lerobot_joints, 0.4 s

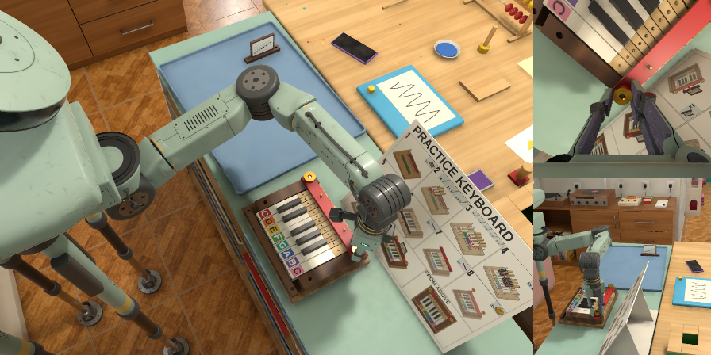R joints -11 102 83 94 -102 -96 -38, 645 -320 84, 0 0 -100, 73 68 0, 28. Torso joints 532. Base. Camera 293 -545 1012, 23 45 -86, 89 -46 0
{"j1.pos": -10.9, "j2.pos": 101.8, "j3.pos": 83.5, "j4.pos": 94.4, "j5.pos": -102.3, "j6.pos": -95.7, "j7.pos": -37.7, "grip.pos": 23, "t1.pos": 532.0, "forward.pos": 0.0, "left.pos": 0.0, "turn_left.pos": 0.0}

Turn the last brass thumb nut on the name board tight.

{"j1.pos": -10.3, "j2.pos": 99.4, "j3.pos": 81.1, "j4.pos": 94.1, "j5.pos": -100.0, "j6.pos": -98.3, "j7.pos": 11.0, "grip.pos": 0, "t1.pos": 530.4, "forward.pos": -0.1, "left.pos": -0.1, "turn_left.pos": 0.0}
